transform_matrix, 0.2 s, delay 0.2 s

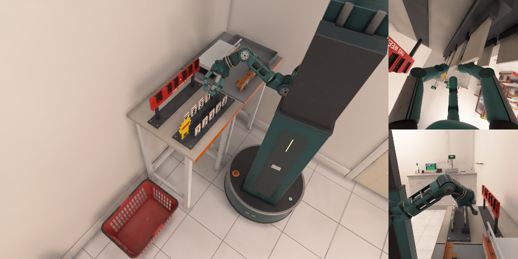R -85 451 128, -74 12 -66, -16 -99 0, 24, tips 0 -20 152, 17 10 152, -17 10 152. Base. Camera -964 120 1086, 53 25 -81, 46 -89 3
matrix: 0.655 -0.158 -0.739 -0.085 -0.108 -0.987 0.116 0.451 -0.748 0.003 -0.664 0.128; gripper: 0.024; thumb: 0.000 -0.020 0.152; index: 0.017 0.010 0.152; middle: -0.017 0.010 0.152
base: 0.000 0.000 0.000

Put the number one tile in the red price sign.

matrix: 0.656 -0.160 -0.737 -0.085 -0.107 -0.987 0.120 0.452 -0.747 0.000 -0.665 0.106; index: 0.018 0.011 0.153; middle: -0.018 0.011 0.153
